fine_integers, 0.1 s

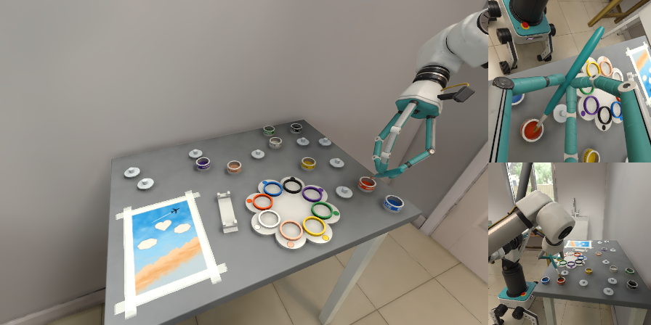R 480 -256 120, -34 63 -70, 76 62 19, 6, tips 0 -13 199, 4 6 197, -5 6 196. Base. Camera 244 174 441, 72 -31 -62, -39 -92 1
47955,-25553,11991,-9580,-22403,-6413,558,0,-1323,19850,375,577,19660,-490,563,19636,0,0,0

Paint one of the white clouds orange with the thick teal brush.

48116,-25529,11484,-9571,-22412,-6403,0,0,182,19360,-758,-385,19030,714,-415,19035,12,8,1
